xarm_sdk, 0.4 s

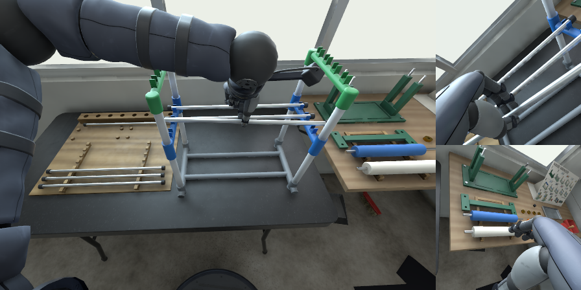R 380 -440 343, 0 0 -100, 88 -48 0, 96, tips 15 -12 123, 21 106 124, 4 106 125, -13 107 122, -28 104 102. L 496 -25 300, 0 0 -100, -100 -3 0, 6, tips 15 -35 125, 24 -56 125, 6 -55 125, -10 -42 57, -22 -41 52. Base. Head 6 49. Camera 128 8 610, 66 6 -75, 10 -100 0
right.set_servo_cartesian([380.4, -439.9, 343.3, -179.8, 0.0, 61.2])
right.set_gripper_position(850)
right.move_thumb(14.9, -12.0, 123.1)
right.move_index(21.1, 105.6, 124.2)
right.move_middle(4.0, 106.3, 125.3)
right.move_ring(-12.5, 106.7, 121.6)
right.move_little(-28.1, 104.4, 102.2)
left.set_servo_cartesian([495.6, -25.0, 299.9, -179.9, 0.2, -88.5])
left.set_gripper_position(53)
left.move_thumb(15.5, -34.8, 124.5)
left.move_index(23.6, -56.0, 125.0)
left.move_middle(5.5, -55.4, 125.0)
left.move_ring(-9.7, -41.6, 56.7)
left.move_little(-21.6, -41.1, 51.5)
base.move(0.0, 0.0, 0.0)
head.move(5.6, 48.8)

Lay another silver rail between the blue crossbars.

right.set_servo_cartesian([380.6, -440.0, 343.2, -179.8, 0.0, 61.2])
left.set_servo_cartesian([496.7, -25.1, 304.8, -179.9, 0.2, -88.5])
left.set_gripper_position(0)
left.move_thumb(17.3, -53.8, 117.7)
left.move_index(22.1, -48.4, 122.2)
left.move_middle(5.5, -46.3, 120.3)
left.move_ring(-10.7, -42.4, 55.8)
left.move_little(-21.6, -41.9, 50.6)
head.move(5.7, 48.7)
